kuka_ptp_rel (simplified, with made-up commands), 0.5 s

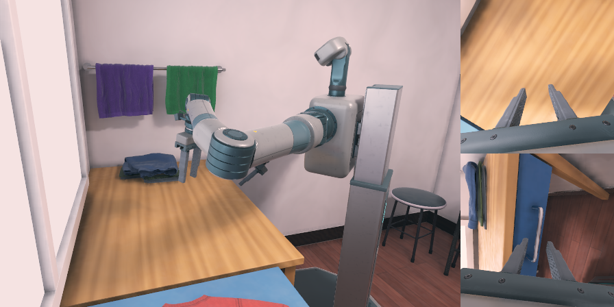R joints 56 58 -92 120 -152 25 -51, 559 -142 712, 49 62 -61, -40 -46 -79, 44. L joints 85 87 -70 132 92 -93 44, 426 456 949, 18 0 -98, 0 -100 0, 52. Torso joints 614. Base. Camera -229 1247 1335, 50 -82 -28, -85 -53 3

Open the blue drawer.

R: PTP_REL {A1 -1.53, A2 -0.67, A3 1.85, A4 -0.81, A5 1.33, A6 0.31, A7 -2.00}
L: PTP_REL {A1 0.06, A2 0.00, A3 0.05, A4 0.00, A5 0.07, A6 -0.08, A7 0.01}
